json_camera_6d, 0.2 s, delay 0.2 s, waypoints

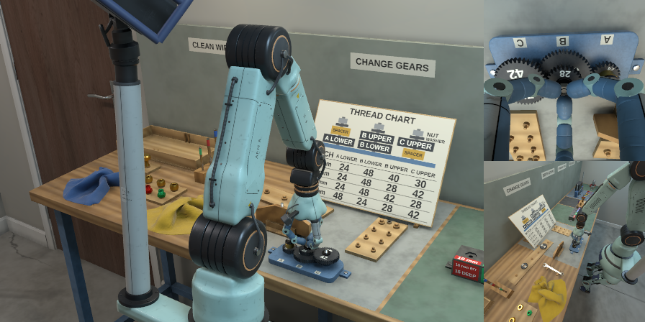R 167 212 1488, 7 91 40, -37 -35 86, 8, tips 0 -13 132, 11 6 132, -9 6 132. Base. Camera 863, -7 -91 -40
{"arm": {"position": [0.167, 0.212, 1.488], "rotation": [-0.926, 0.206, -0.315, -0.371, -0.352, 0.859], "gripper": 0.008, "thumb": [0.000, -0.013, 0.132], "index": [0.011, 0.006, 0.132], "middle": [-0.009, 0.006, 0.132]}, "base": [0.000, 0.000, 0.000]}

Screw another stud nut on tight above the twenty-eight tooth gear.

{"arm": {"position": [0.169, 0.213, 1.488], "rotation": [-0.865, -0.151, 0.479, 0.498, -0.381, 0.779], "gripper": 0.000, "thumb": [0.000, -0.010, 0.130], "index": [0.005, 0.002, 0.128], "middle": [-0.005, 0.004, 0.129]}, "base": [-0.001, 0.000, 0.000]}
